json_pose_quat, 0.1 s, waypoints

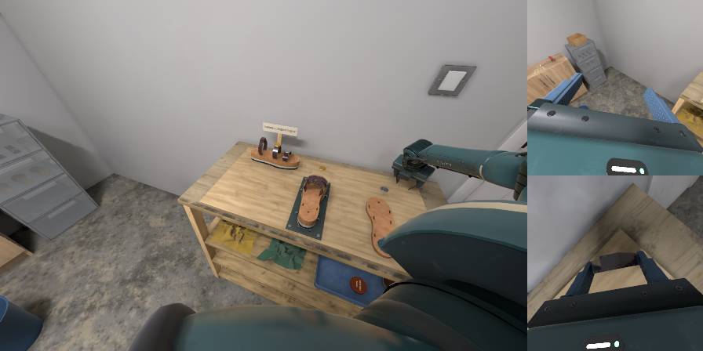R 338 -796 855, 8 -55 -83, -99 -14 0, 75. L 400 417 1234, 95 11 -29, -1 -92 -39, 110. Base. Head -26 40. Camera 106 -37 1325, 69 -33 -64, -43 -90 0
{"right": {"position": [0.338, -0.796, 0.855], "rotation": [0.191, 0.723, -0.626, 0.220], "gripper": 0.075}, "left": {"position": [0.400, 0.417, 1.234], "rotation": [0.156, -0.795, 0.122, -0.574], "gripper": 0.110}, "base": [0.000, 0.000, 0.000], "head": [-0.447, 0.697]}

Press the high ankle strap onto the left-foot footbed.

{"right": {"position": [0.339, -0.796, 0.855], "rotation": [0.185, 0.724, -0.626, 0.223], "gripper": 0.063}, "head": [-0.436, 0.696]}
